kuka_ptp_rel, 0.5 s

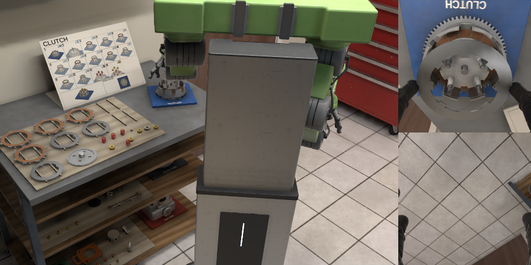R joints 20 -41 67 91 110 160 -1, 349 -297 85, 0 0 -100, 0 100 0, 126, tips 18 -74 147, 18 74 147, -18 74 147, -18 -74 147. L joints 10 48 5 56 127 139 44, 654 297 114, 0 0 -100, -28 96 1, 126, tips 18 98 131, 18 -104 128, -18 -59 147, -18 59 147. Torso joints 727. Base. Camera -1082 102 976, 83 3 -55, 6 -100 3

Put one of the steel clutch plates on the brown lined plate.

R: PTP_REL {A1 -0.05, A2 0.02, A3 0.02, A4 -0.04, A5 -0.04, A6 0.02, A7 0.02}
L: PTP_REL {A1 0.37, A2 3.14, A3 -3.20, A4 -3.91, A5 4.06, A6 -4.65, A7 2.61}
